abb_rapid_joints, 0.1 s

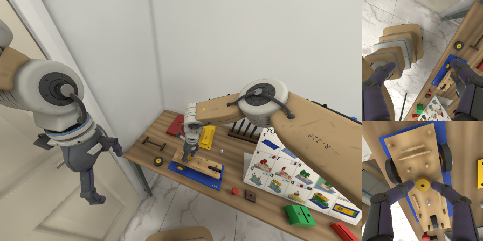R joints 97 -6 -132 66 -51 21 -145, 445 -99 834, 1 0 -100, 67 -74 0, 30, tips 0 -24 146, 0 23 146. L joints 135 21 -98 128 -70 37 16, 270 150 1094, 0 0 -100, 100 -9 0, 100, tips 0 59 146, 0 -58 146. Torso joints 520. Base. Head -7 41. Camera 105 -10 1398, 75 -9 -66, -12 -99 0
T_ROB_R: MoveAbsJ [96.5,-5.7,-132.5,66.4,-50.8,20.6,-144.5], vmax, fine, tool0;
T_ROB_R: g_MoveTo 30.3;
T_ROB_R: Set_thumb [0.0,-23.8,145.8];
T_ROB_R: Set_index [0.0,23.1,146.3];
T_ROB_L: MoveAbsJ [134.9,21.4,-98.0,128.1,-69.7,36.5,15.7], vmax, fine, tool0;
T_ROB_L: g_MoveTo 100.4;
T_ROB_L: Set_thumb [0.0,59.0,145.8];
T_ROB_L: Set_index [0.0,-58.0,146.2];
Set_torso [520.3];
Set_base [0.0,0.0,0.0];
Set_head [-7.1,40.9];

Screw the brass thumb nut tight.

T_ROB_R: MoveAbsJ [96.4,-6.4,-134.8,65.9,-48.5,21.8,-161.0], vmax, fine, tool0;
T_ROB_R: g_MoveTo 29.9;
T_ROB_R: Set_thumb [0.0,-23.9,145.8];
T_ROB_R: Set_index [0.0,22.6,146.2];
T_ROB_L: MoveAbsJ [134.5,21.3,-98.1,128.3,-69.6,36.0,15.9], vmax, fine, tool0;
T_ROB_L: g_MoveTo 100.3;
T_ROB_L: Set_thumb [0.0,59.3,145.8];
T_ROB_L: Set_index [0.0,-57.9,146.3];
Set_torso [523.2];
